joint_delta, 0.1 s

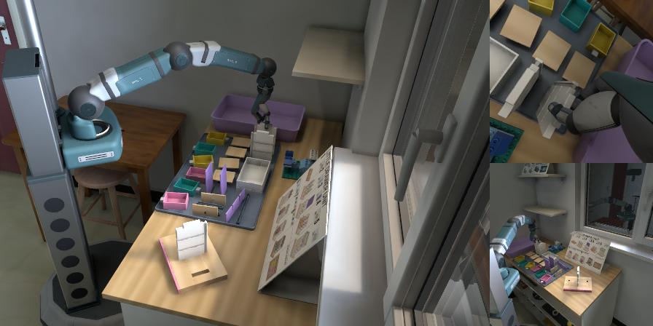R joints -2 62 47 70 -132, 737 -15 138, 42 -44 -80, -55 58 -60, 0, tips 43 47 117, 21 48 121, 5 40 64. Torso joints 606. Base. Camera 49 -1319 948, 34 75 -56, 92 -38 5

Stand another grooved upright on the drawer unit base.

R500503495507497500t485501502i500499499m500500500 B500500500
